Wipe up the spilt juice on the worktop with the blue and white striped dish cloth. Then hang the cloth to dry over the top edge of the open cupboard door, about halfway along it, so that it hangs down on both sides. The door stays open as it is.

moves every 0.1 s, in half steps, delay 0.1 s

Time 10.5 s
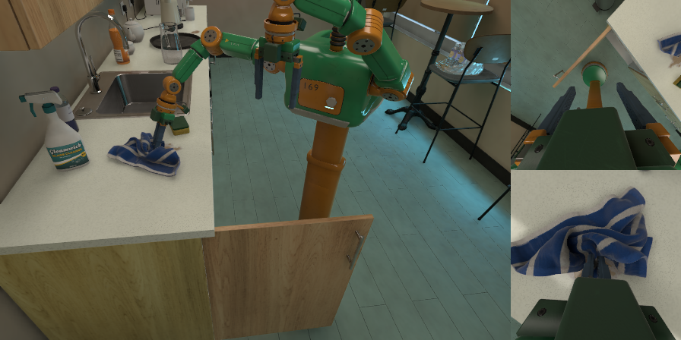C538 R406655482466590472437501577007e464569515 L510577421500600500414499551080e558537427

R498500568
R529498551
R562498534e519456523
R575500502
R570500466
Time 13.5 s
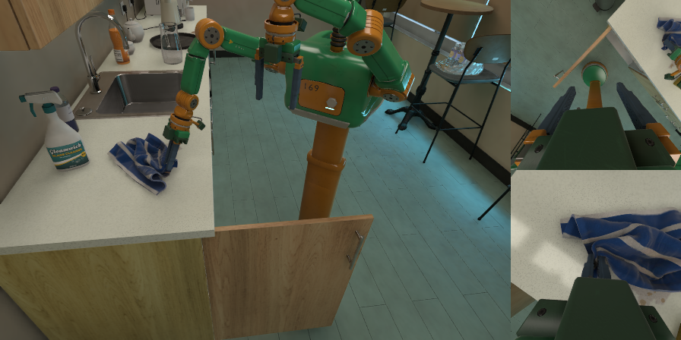C538 R425653450466590472437500577007e466553478 L510577420500600500414499551080e557538427

R475432520493498508500
R457440532492498510500
R436458546491496511500
R423478551493496512500
R420494554494496510500
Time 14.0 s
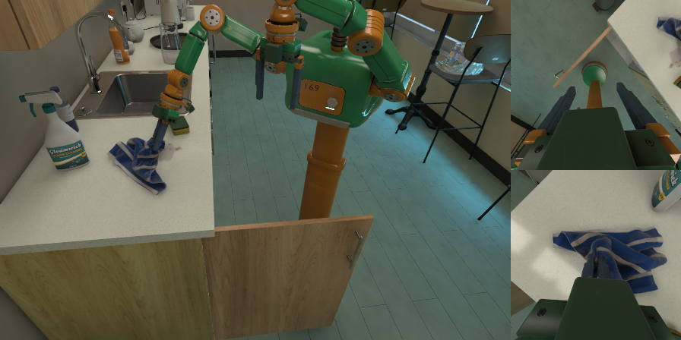C538 R413639459461585464434501575007e466550499 L510577420499600501414499551080e557538427

R431516548494498509500
R449536536495498507500
R470548522498498506500
R484554519500502504500
R491550518
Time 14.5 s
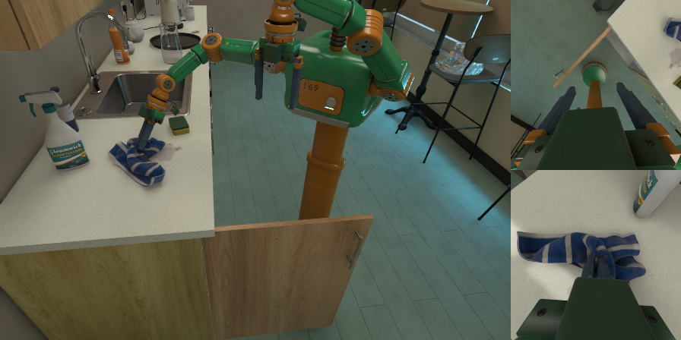C538 R398647468458581460431500573007e464575515 L510577420499600500414499551080e558538427

R500544506
R503528503
hold
hold
hold
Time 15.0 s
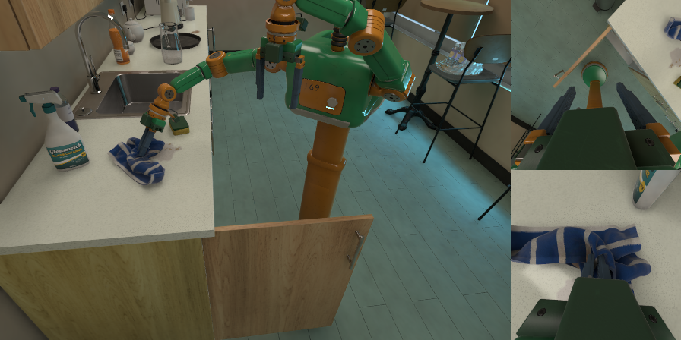C538 R397654470456581460432499574007e466589515 L511577420499600500414499551080e557538427

hold
hold
hold
R523504513504512495500
R542504519507522492500
